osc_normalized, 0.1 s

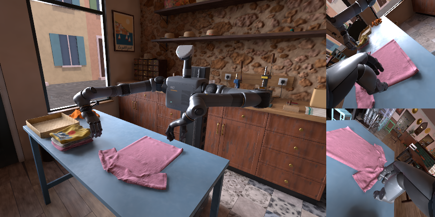R 673 -223 126, 1 2 -100, 12 99 2, 33, tips 17 22 123, 26 71 125, 6 71 125, -15 71 121. L 439 187 141, 0 1 -100, -18 98 1, 33, tips 17 -22 124, 26 -71 124, 6 -71 124, -15 -71 121. Base. Camera 1138 623 562, -76 -58 -30, -61 79 2

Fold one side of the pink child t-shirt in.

[-0.004, 0.031, -0.023, 0.001, -0.013, 0.026, 0.31, 0.000, 0.000, 0.000, 0.000, 0.000, 0.000, 0.000, 0.000, 0.000, 0.000, 0.000, 0.000, -0.040, -0.131, -0.015, 0.004, 0.001, -0.023, 0.31, 0.000, 0.000, 0.000, 0.000, 0.000, 0.000, 0.000, 0.000, 0.000, 0.000, 0.000, 0.000, 0.000, 0.000, 0.000]
